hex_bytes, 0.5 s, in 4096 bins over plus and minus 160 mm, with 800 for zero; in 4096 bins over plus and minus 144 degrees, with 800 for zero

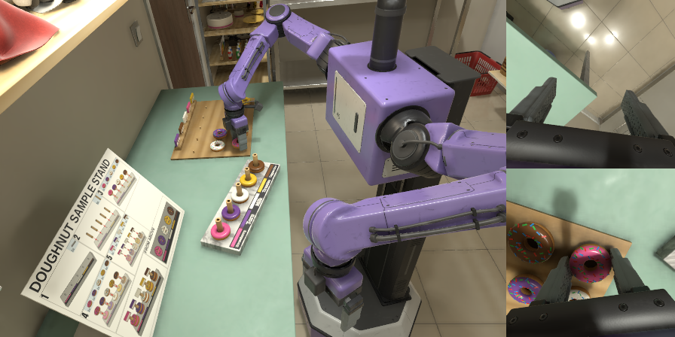R -125 748 1027, -1 100 0, 45 0 -89, 56. L 81 609 321, 0 100 0, 51 0 -86, 94. Base. Camera 780, -6 65 76, 100 10 0

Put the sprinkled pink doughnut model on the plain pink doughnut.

5BBB9B58B7FC803810821800800800800800800000800800800
